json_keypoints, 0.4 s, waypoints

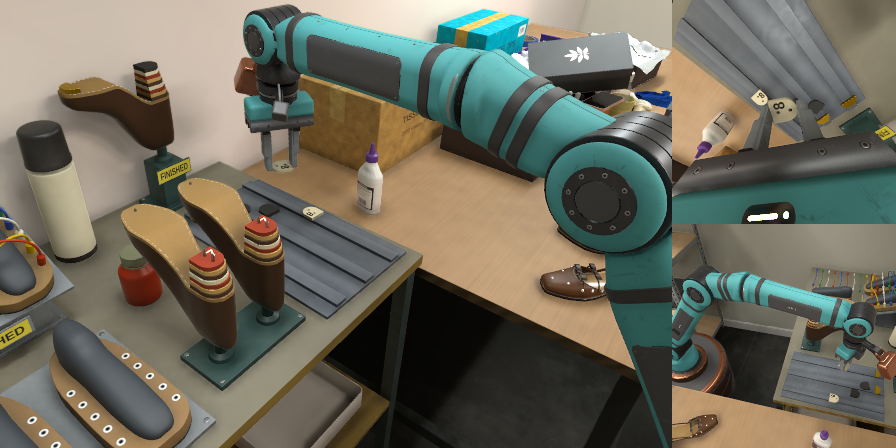R 873 -381 161, 0 -1 -100, 75 66 -1, 35. Base. Camera 489 389 622, 27 -77 -57, -93 -35 3
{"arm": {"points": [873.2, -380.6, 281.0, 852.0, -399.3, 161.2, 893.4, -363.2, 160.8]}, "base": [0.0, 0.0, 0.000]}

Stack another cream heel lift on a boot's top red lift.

{"arm": {"points": [850.2, -317.4, 322.9, 847.3, -340.2, 202.8, 852.2, -294.0, 202.9]}}
